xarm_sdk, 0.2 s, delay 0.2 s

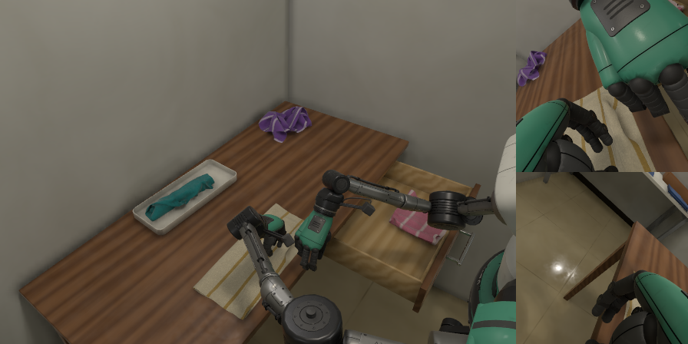R 487 -25 851, 1 0 -100, 3 100 0, 26, tips 15 26 124, 23 67 125, 6 67 125, -10 40 66, -22 39 59. L 602 1 858, 2 -4 -100, -9 100 -4, 22, tips 15 -28 124, 24 -65 125, 6 -65 125, -10 -41 66, -21 -39 59. Base. Camera 195 616 1708, 46 -63 -62, -83 -56 -4
right.set_servo_cartesian([486.7, -25.3, 851.2, 179.9, 0.7, 178.2])
right.set_gripper_position(230)
right.move_thumb(15.0, 26.2, 124.4)
right.move_index(23.4, 66.8, 125.0)
right.move_middle(6.3, 67.4, 125.0)
right.move_ring(-9.8, 40.4, 65.9)
right.move_little(-21.6, 39.3, 59.5)
left.set_servo_cartesian([602.0, 1.0, 857.7, -177.9, 0.7, -175.0])
left.set_gripper_position(196)
left.move_thumb(14.7, -28.0, 124.3)
left.move_index(23.5, -65.2, 125.2)
left.move_middle(6.3, -65.1, 125.2)
left.move_ring(-9.9, -40.5, 66.0)
left.move_little(-21.5, -39.3, 59.4)
base.move(0.0, 0.0, 0.0)

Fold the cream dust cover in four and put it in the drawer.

right.set_servo_cartesian([482.5, -16.0, 850.8, 180.8, -0.2, 178.8])
right.set_gripper_position(226)
right.move_thumb(14.9, 26.2, 124.4)
right.move_index(23.2, 66.9, 125.0)
right.move_middle(6.8, 66.7, 125.5)
right.move_ring(-9.9, 40.4, 66.0)
right.move_little(-21.5, 39.3, 59.5)
left.set_servo_cartesian([610.2, -15.6, 853.3, -179.8, 0.8, -179.4])
left.set_gripper_position(198)
left.move_thumb(15.2, -27.8, 123.9)
left.move_index(23.5, -65.1, 125.2)
left.move_ring(-9.9, -40.5, 66.1)
left.move_little(-21.2, -38.7, 59.0)
base.move(0.0, 0.1, 0.0)
